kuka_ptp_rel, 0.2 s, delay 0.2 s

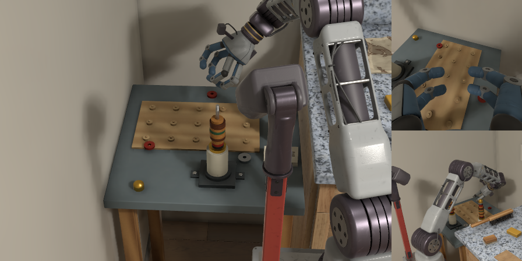R joints -16 40 84 50 71 -30, 857 345 121, -27 68 -68, 93 37 0, 39, tips 18 -28 131, 18 27 130, -18 27 131, -18 -28 131. Torso joints 299. Camera -563 249 1118, 77 7 -64, 8 -100 -2

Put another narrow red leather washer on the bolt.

PTP_REL {A1 0.14, A2 5.31, A3 -7.71, A4 -1.26, A5 1.95, A6 1.09}
